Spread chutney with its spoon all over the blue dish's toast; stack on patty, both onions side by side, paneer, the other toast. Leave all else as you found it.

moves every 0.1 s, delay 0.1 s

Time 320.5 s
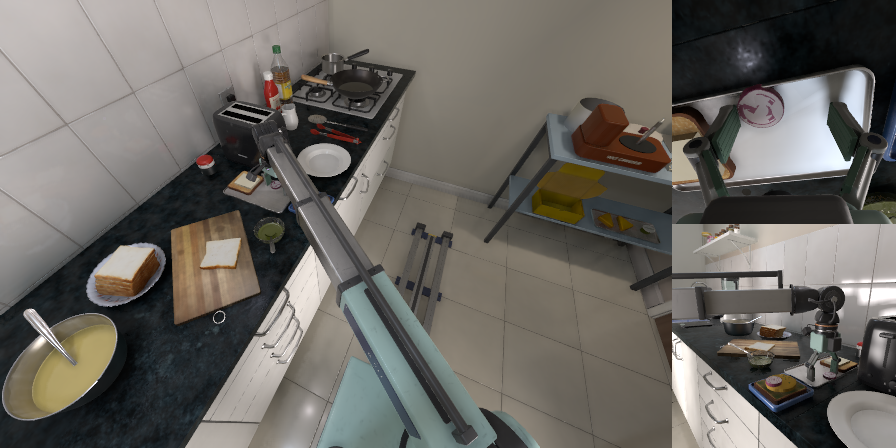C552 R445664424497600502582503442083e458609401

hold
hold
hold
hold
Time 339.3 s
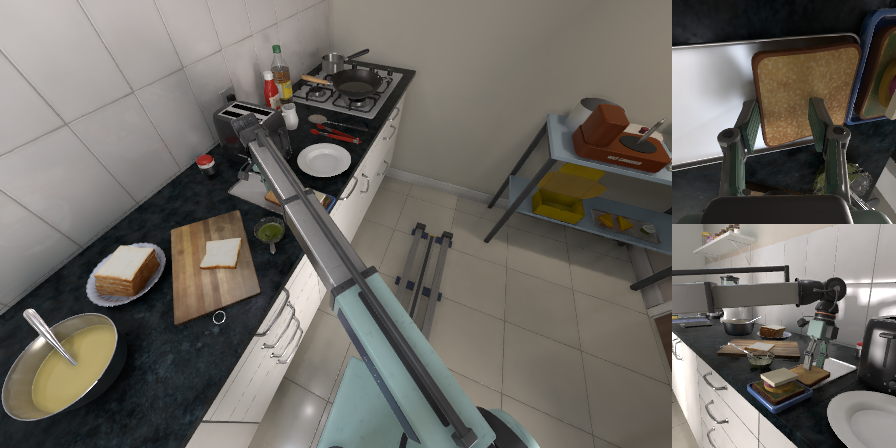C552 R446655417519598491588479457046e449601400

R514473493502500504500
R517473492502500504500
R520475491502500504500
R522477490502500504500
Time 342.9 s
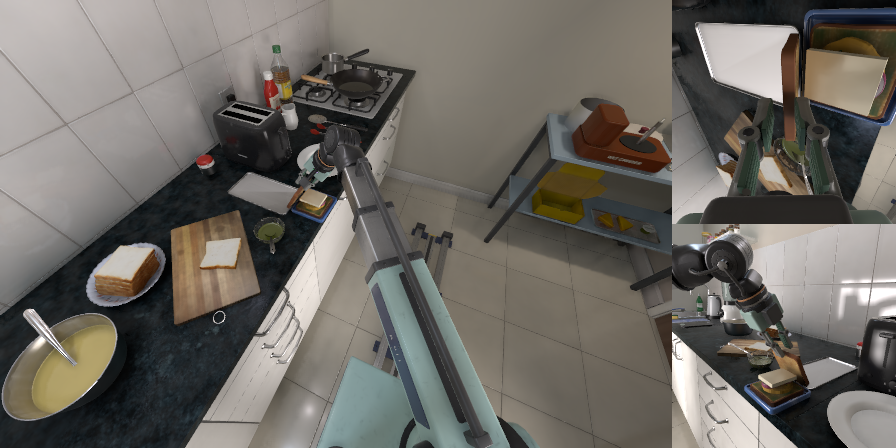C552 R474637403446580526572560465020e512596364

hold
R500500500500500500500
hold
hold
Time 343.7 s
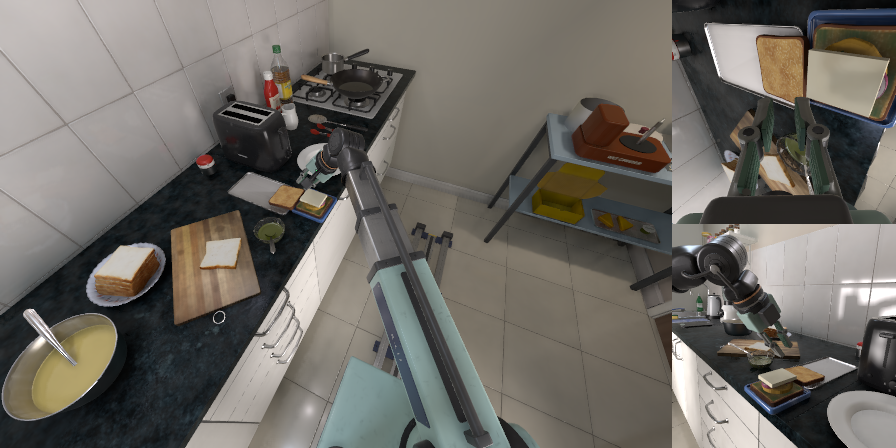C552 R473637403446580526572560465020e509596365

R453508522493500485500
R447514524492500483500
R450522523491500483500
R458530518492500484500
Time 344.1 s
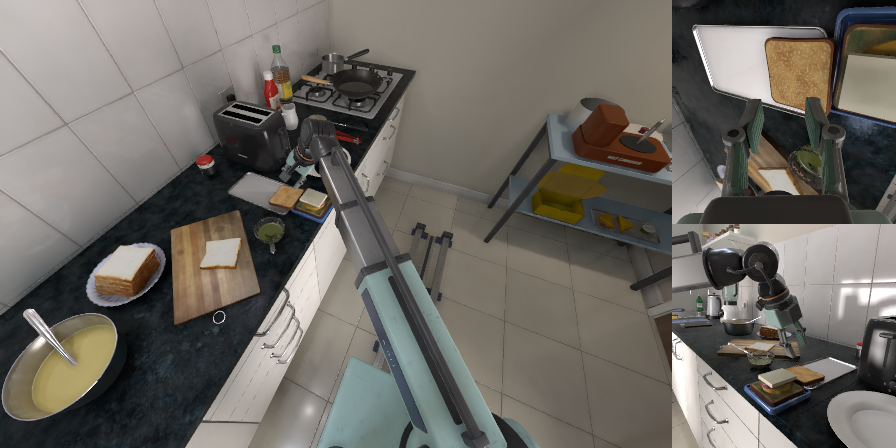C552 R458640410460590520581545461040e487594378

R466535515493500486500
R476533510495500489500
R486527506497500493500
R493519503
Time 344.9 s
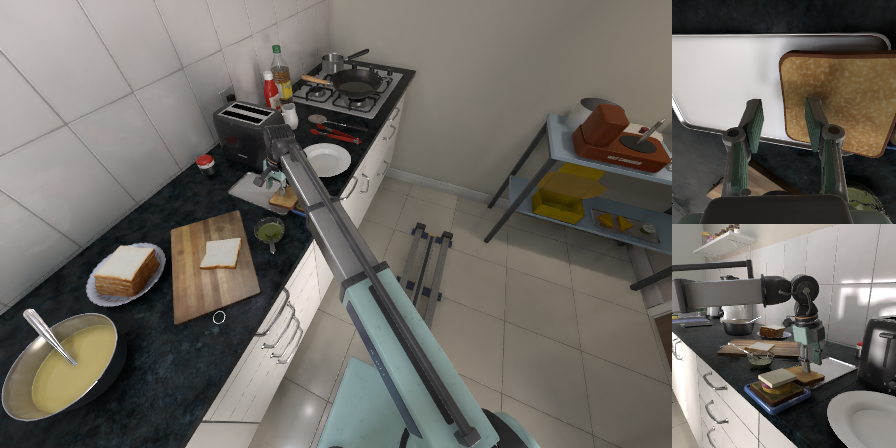C552 R446656416477597512587526458040e470604387

R489506506499500500500
R488505506
R489503505
R492503503
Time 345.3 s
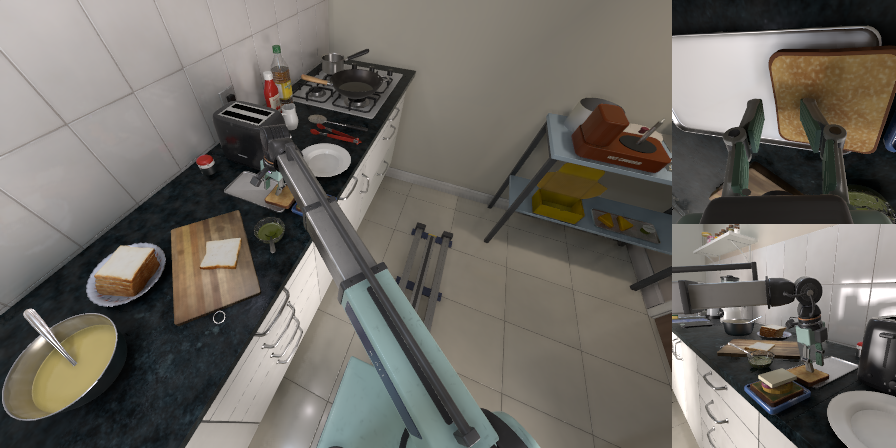C552 R442657417477597511587526458039e466605389

R495502502
hold
hold
hold
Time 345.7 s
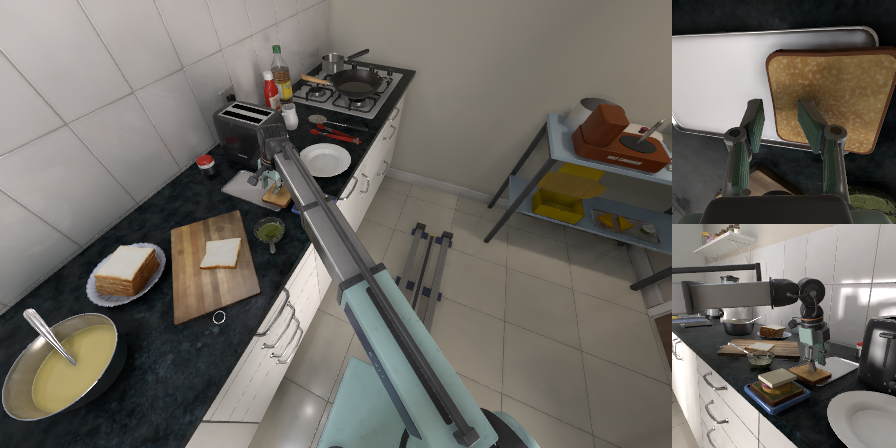C552 R441657418477597511587525458038e465605390

R498497501
R497492502500500500539
R501487500
R509485496499499499500
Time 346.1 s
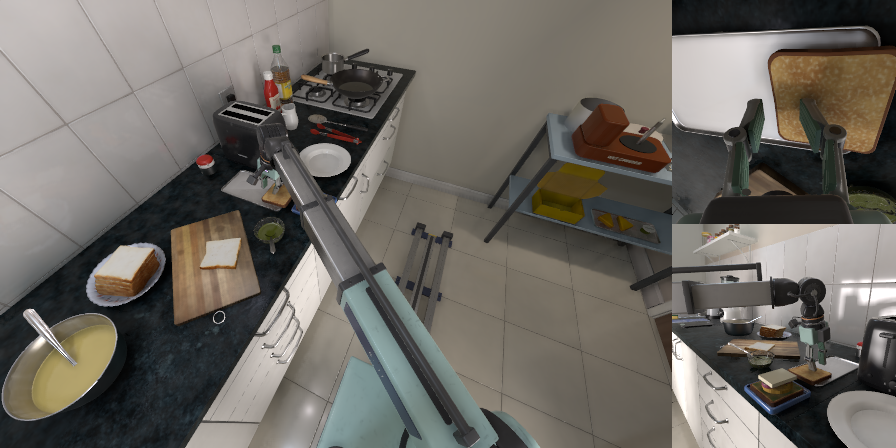C552 R440656418477597511587525458040e465603390

R521490491498499495500
R530496487496498491500
R530501486496498490500
R525502489496498492500
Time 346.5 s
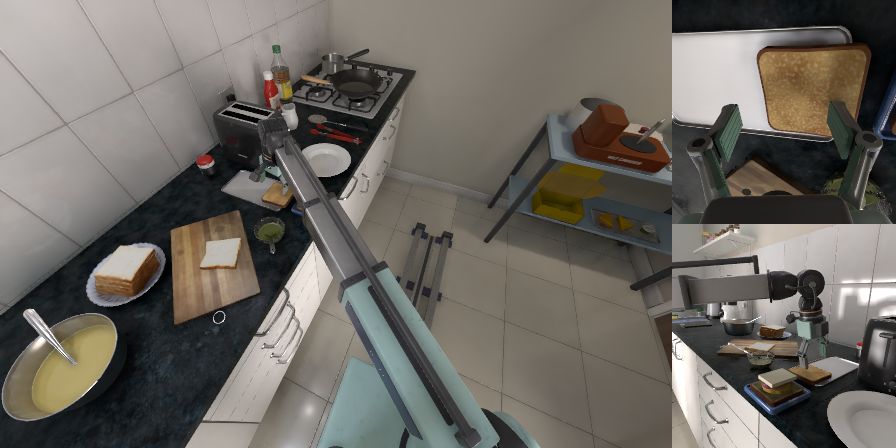C552 R447653415483598508589519458080e469600388

R516501493497499495500
hold
hold
hold
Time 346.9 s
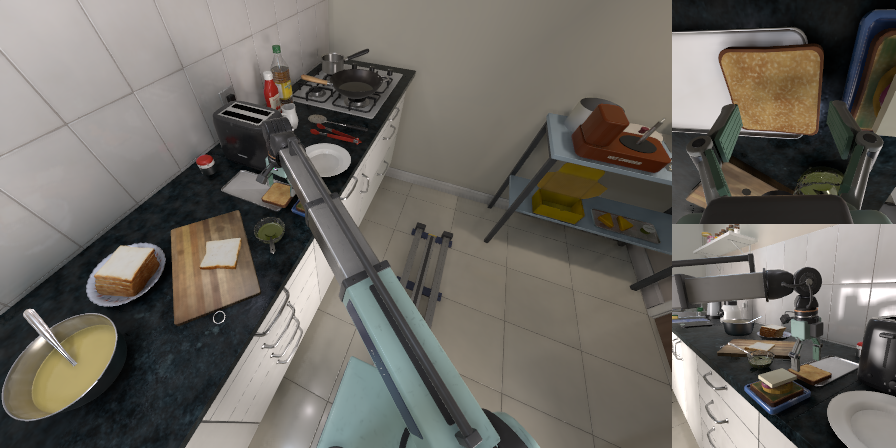C552 R452653413488599505590513459080e470600388

hold
R500508500
R500516501
R497520502
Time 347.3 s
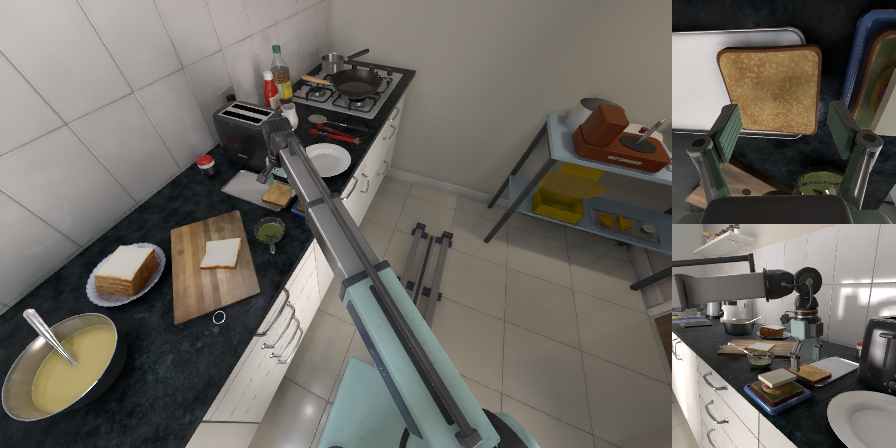C552 R452654413489599505590512459080e470602388

R494517503
R490510504
R487505506
R485502507
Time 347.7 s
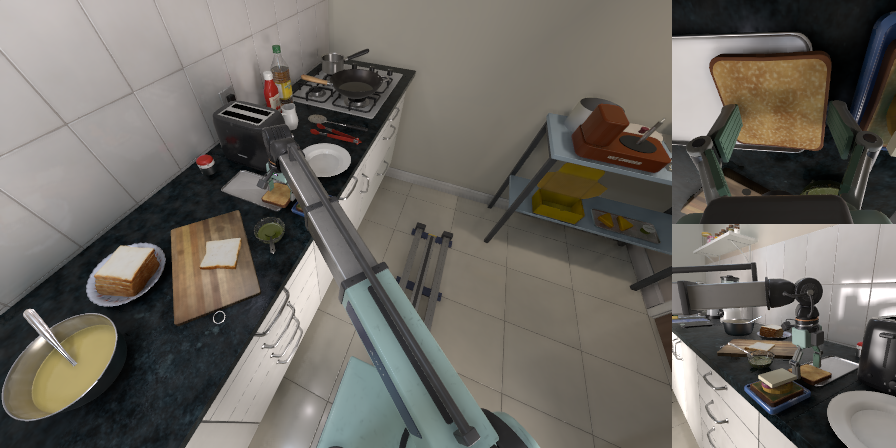C552 R450659414489599505590512459080e468606389

R485499506
R489491504500500499500
R493482503499500497466
R487478506496500491500
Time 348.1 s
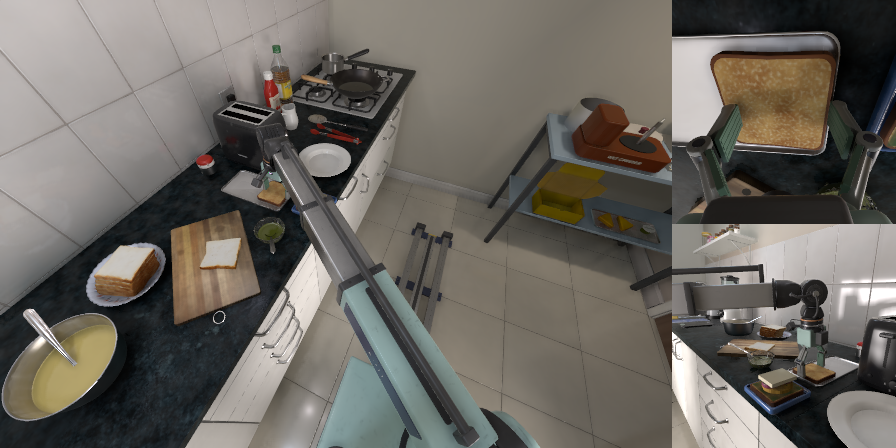C552 R446658416489599505590512459080e463603391

R477479511493500485500
R471484514492500482500
R473488512492500483500
R483493508495500489500
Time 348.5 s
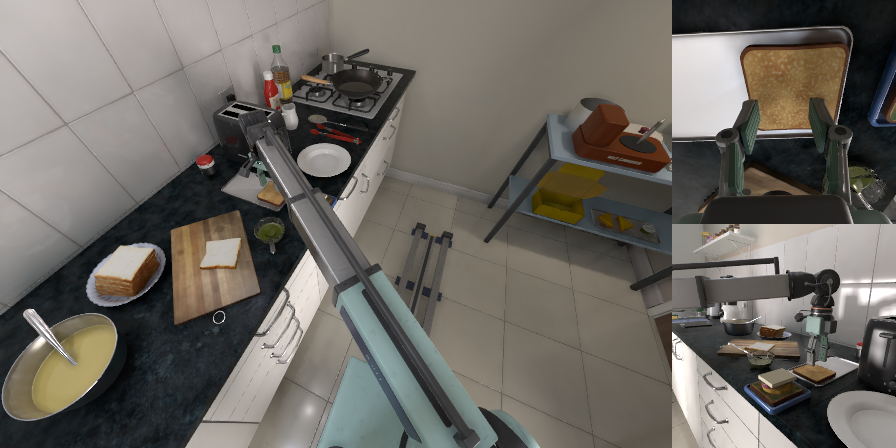C552 R439652419505600497591494459046e447598401

hold
R498499501499500498500
hold
hold
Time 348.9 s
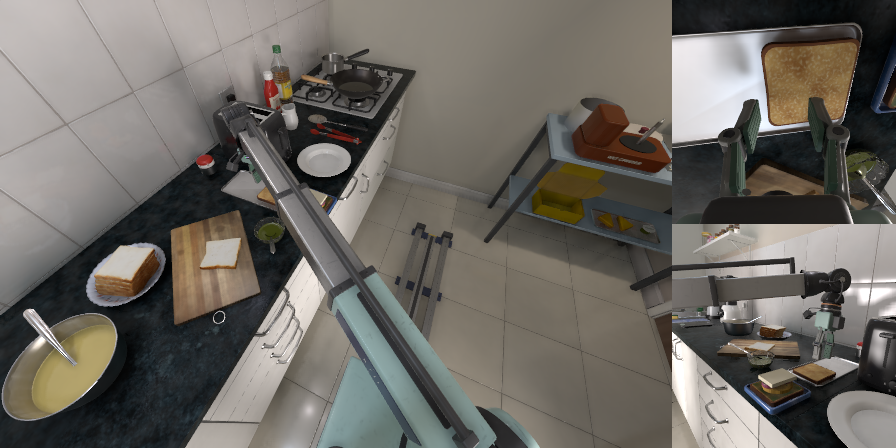C552 R436650421513599494590486459046e442597403

hold
R501509500500501499500
R502517500499502498500
R503522500499502497500
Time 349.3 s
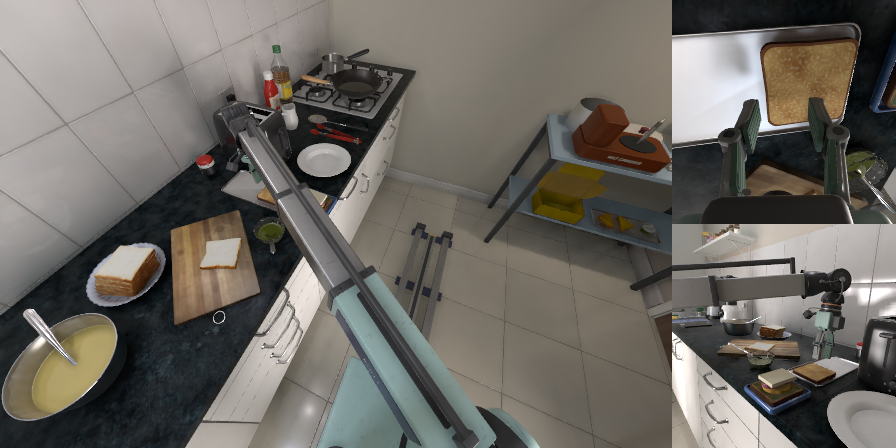C552 R436652421513599494590485459046e441599403

R503520500
R504515499499500498500
R506511497
R509506496499500498500
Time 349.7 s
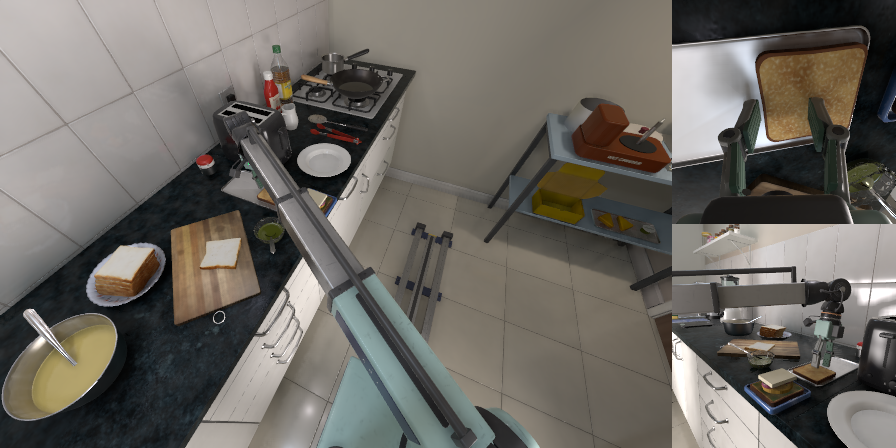C552 R437658420516598492589482458046e441605404

R512503494
R513501494499500498500
R513500494499500498500
R513500494499500498500
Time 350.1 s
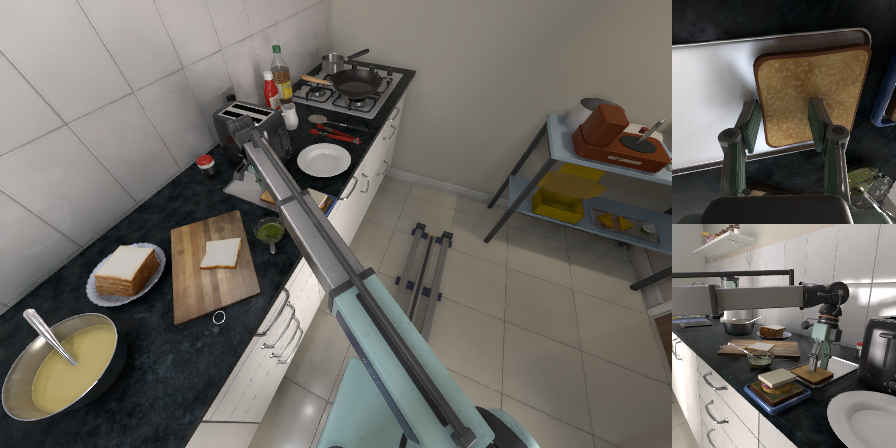C552 R441659419518598491588480458046e444606402

R512500494499500498500
R512500494499500498500
R512500494499500498500
R509498495
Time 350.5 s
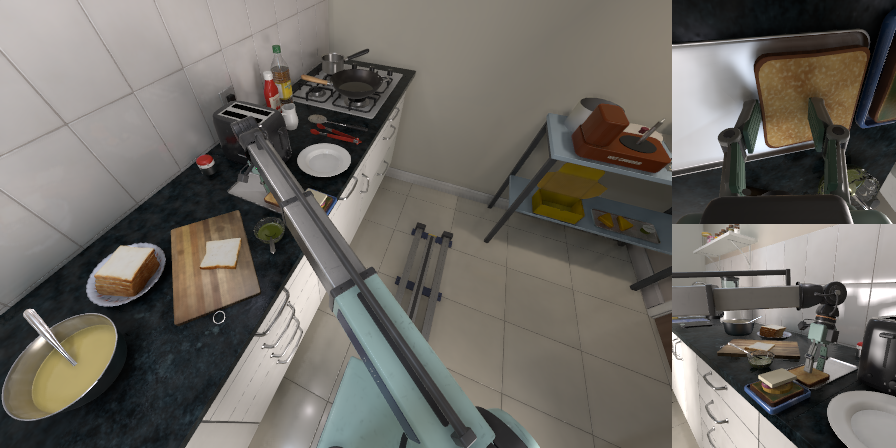C552 R445659417520597490588478458046e447606401

R506494497500500500500
R504487498501500501500
R506481497501500502500
R509476496501500503500
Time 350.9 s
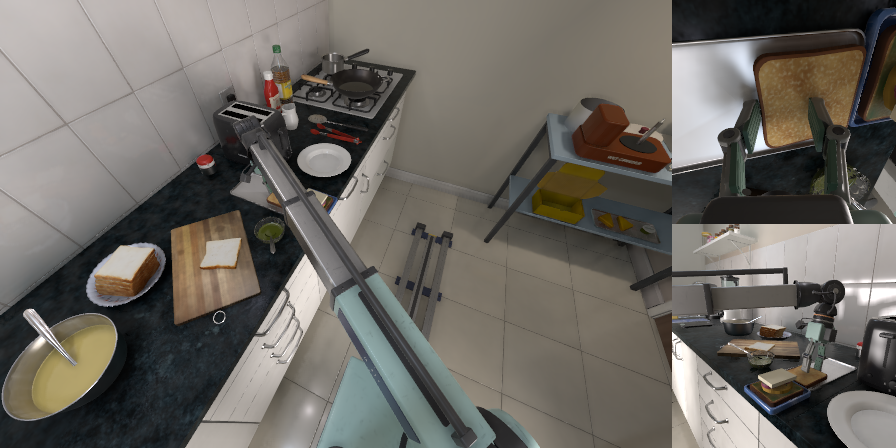C552 R447657416520598491588478458046e449603399

R512474494502500504500
R515473493502500504500
R518473492502500504500
R520475491502500504500
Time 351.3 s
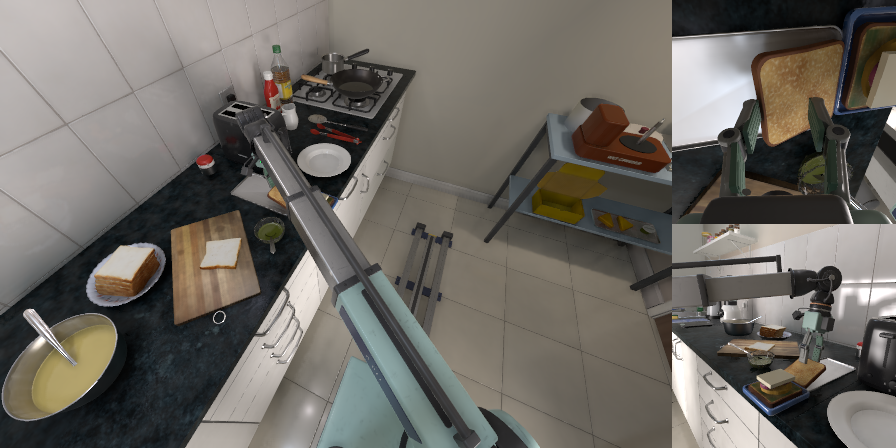C552 R451648414515599493589483458046e456594396

R521477490502500504500
R522481489502500504500
R522484490502500503500
R522487490501500503500
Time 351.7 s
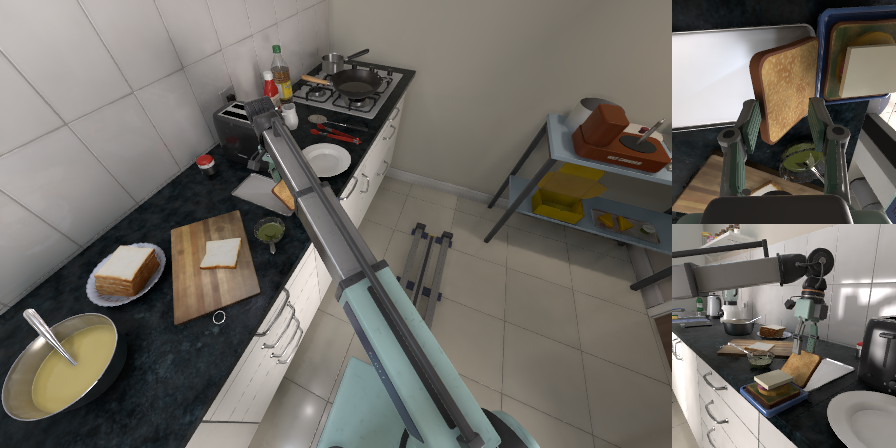C552 R457641411511599495590488457046e462589392

R522491490
R522493490500500501500
R521494490
R522497490
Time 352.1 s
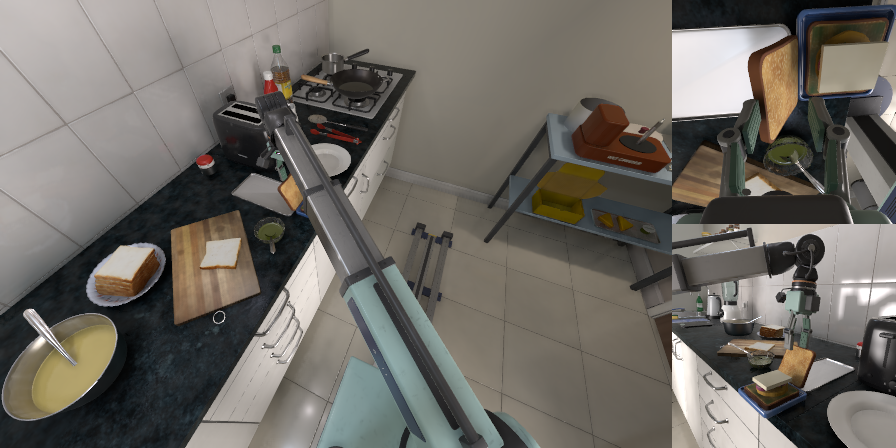C552 R464636408507600496590492457046e471585388

R521499490
R515502493
R508504496
hold
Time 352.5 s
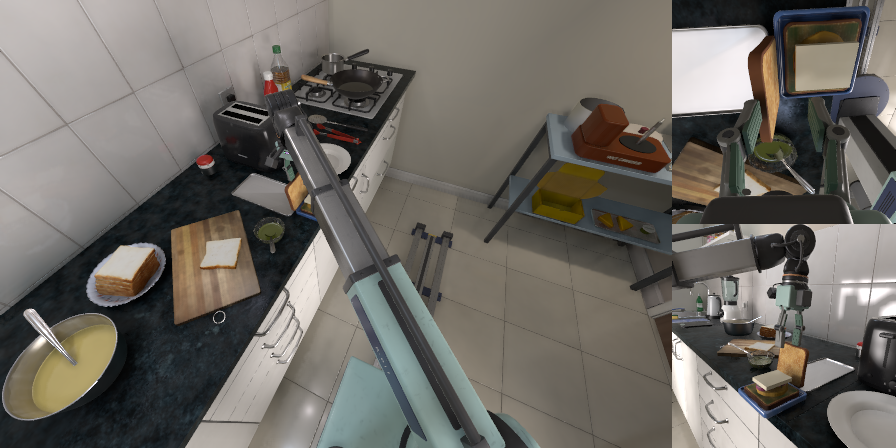C552 R470634405507600497590493457045e477583385

hold
hold
hold
hold
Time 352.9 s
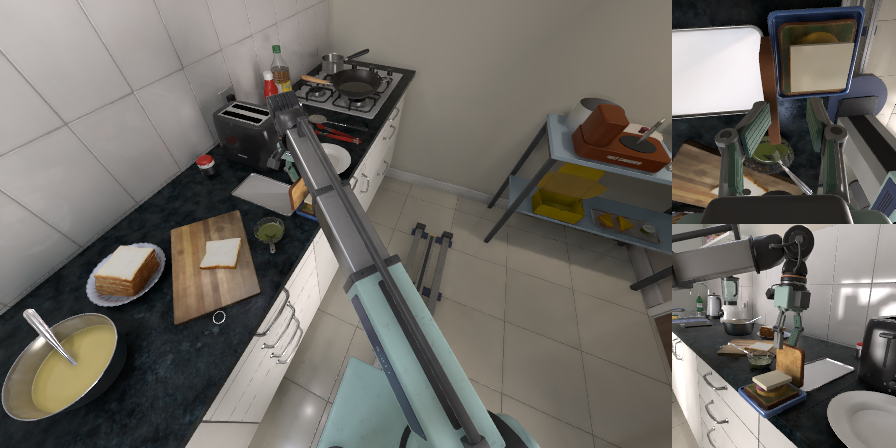C552 R471635404507600496590492457043e477584384

R499499500
R499497500500500500476
hold
hold
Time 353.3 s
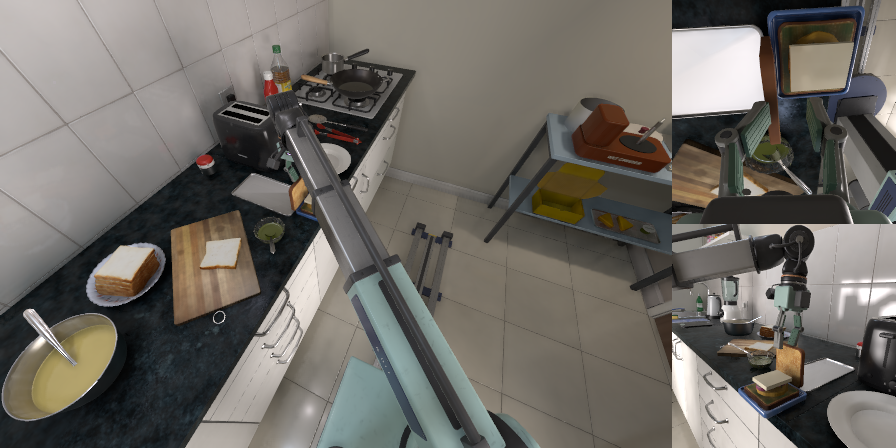C552 R471634404508600496590492457042e477583384

hold
hold
hold
hold
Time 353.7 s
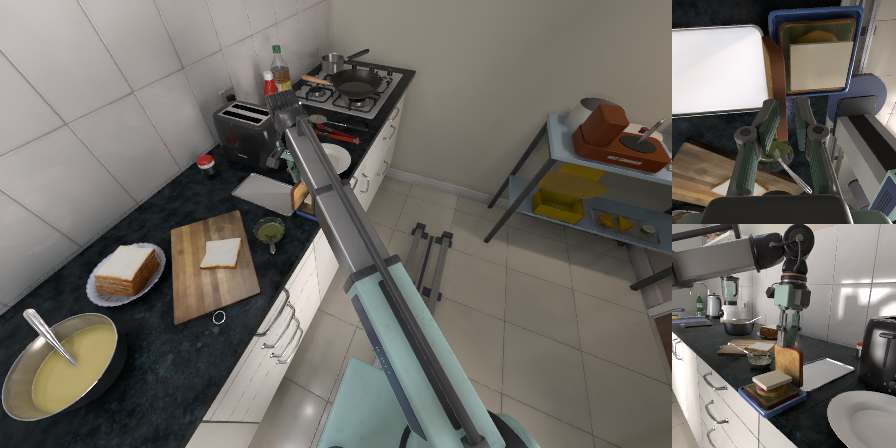C552 R471634404507600496590492457021e477583384

hold
R502501500503500506500
R504502499506500512500
R506503498508500518500
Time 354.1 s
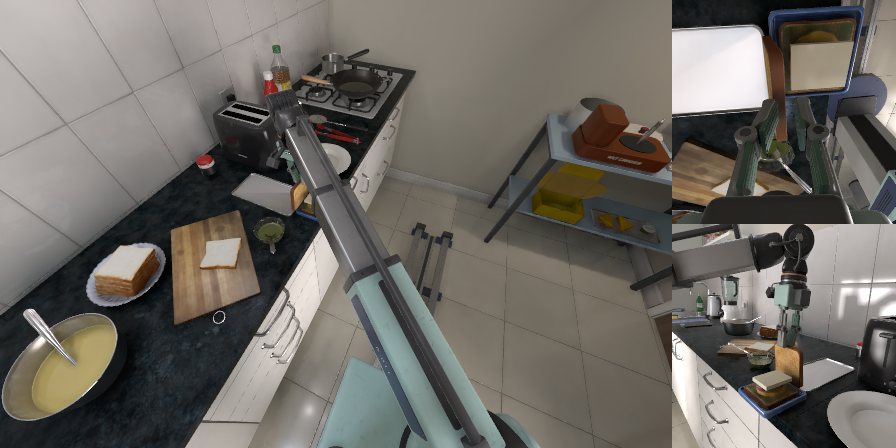C552 R471634404504600498590495457021e480583383

R506503498509500520500
R505504498510500521500
R505504498511501521500
R504504498510501521500
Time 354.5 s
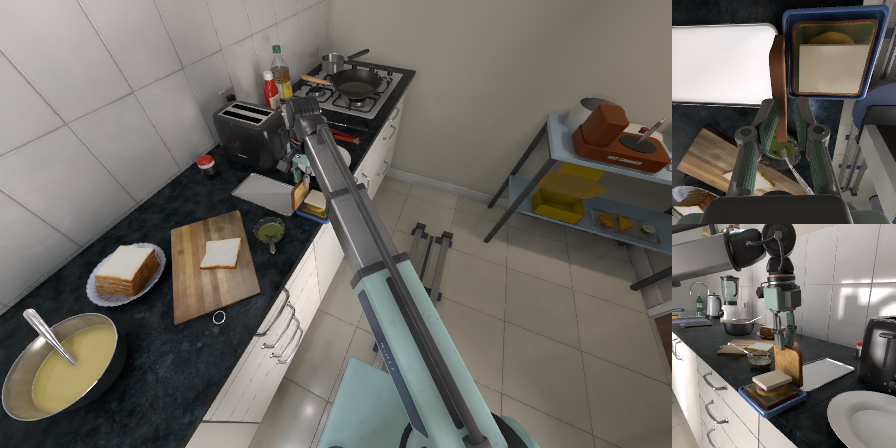C552 R473634403482598508589520458021e494585375

R503504499509501519500
R501504500506500514500
hold
hold
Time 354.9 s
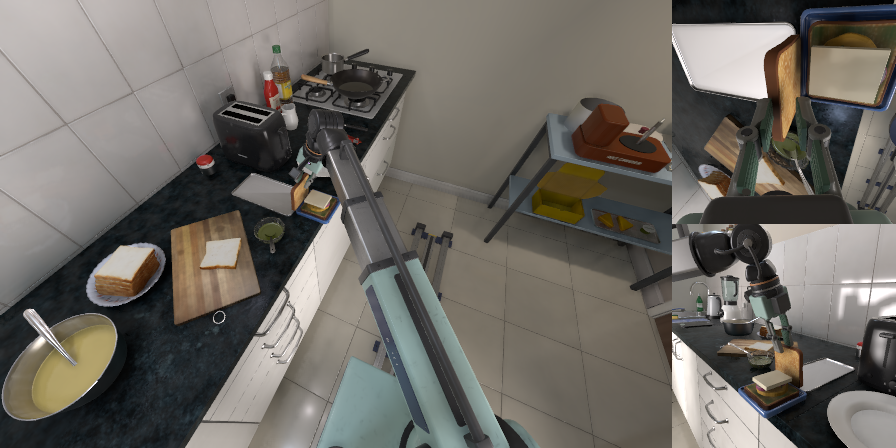C552 R474635403463591517582541461022e503589370

hold
hold
R501503500504500506500
R502504499507500513500
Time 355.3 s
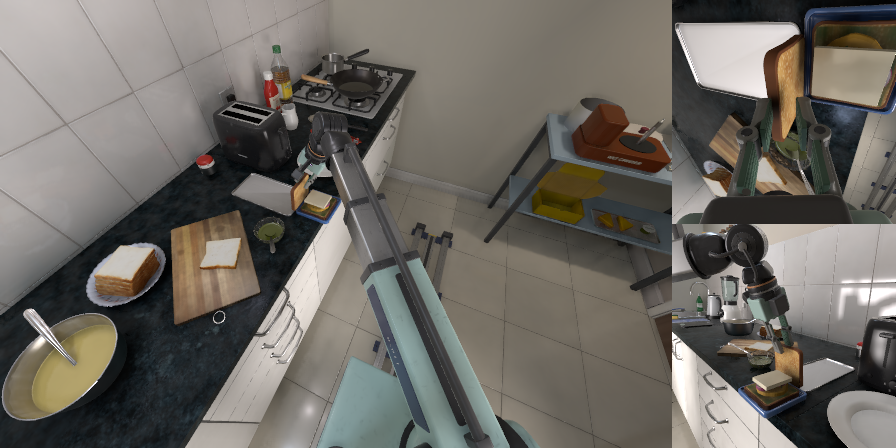C552 R474635403461590518582543461022e503589370

R504505499509500519500
R504505499510500521500
R504505499510500521500
R504505498510501521500
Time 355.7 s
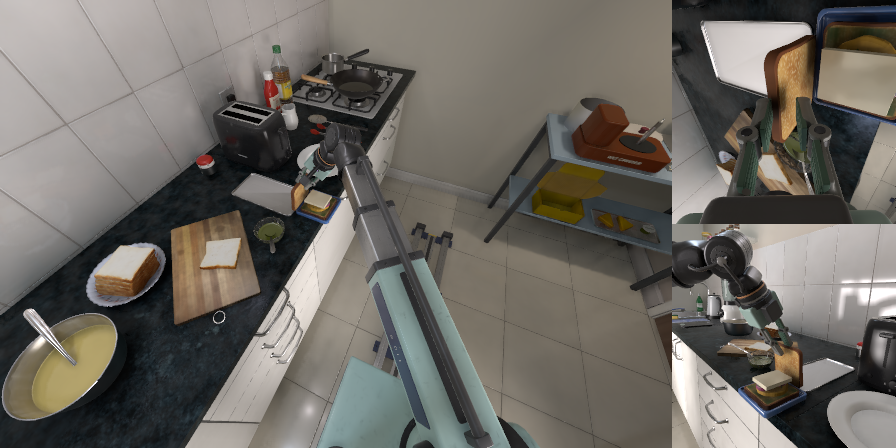C552 R475636403446580525572560466022e512595365

R504505498509501519500
R504504499508501517500
R503502499506500512500
R502500500504500508500
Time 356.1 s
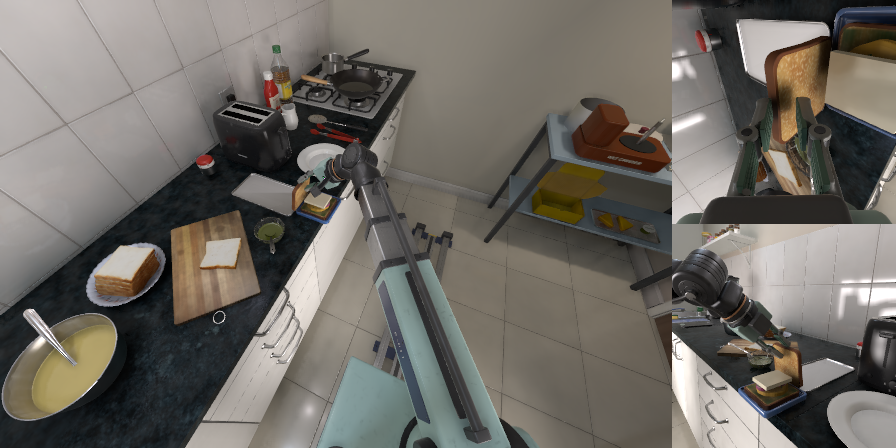C552 R476637402428561534555579474022e523607358

hold
R500499500501500502500
R500500500
hold
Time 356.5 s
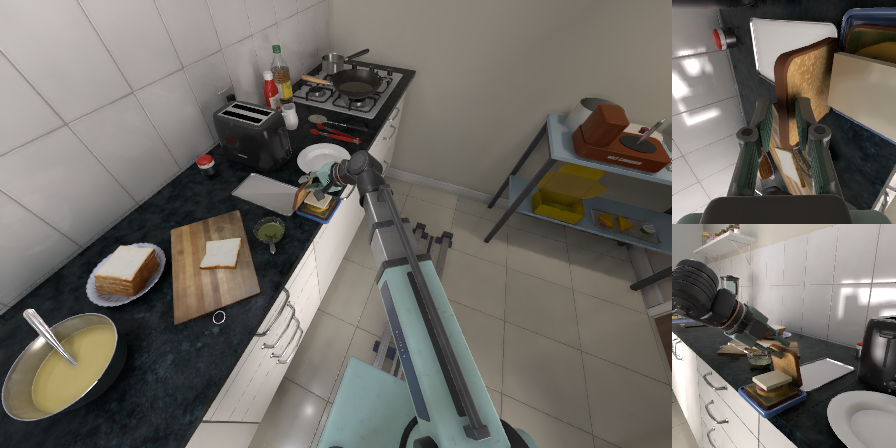C552 R476637402425556535550583476022e524608357

hold
R499500500497500493500
R497500500493500486500
R496500501491500480500
